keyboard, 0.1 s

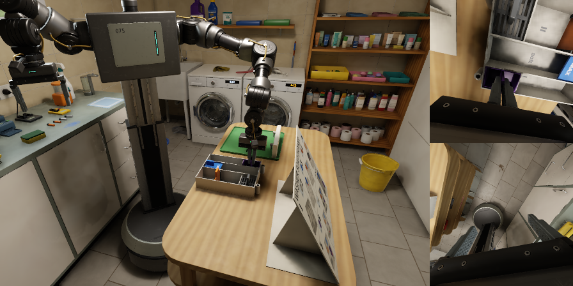R -534 262 746, 0 100 0, -92 0 -40, 110. L 148 590 910, 0 100 1, -95 -1 30, 5. Base. Camera 1488, -1 48 88, 100 2 0

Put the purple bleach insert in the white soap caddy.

L> f1 x5
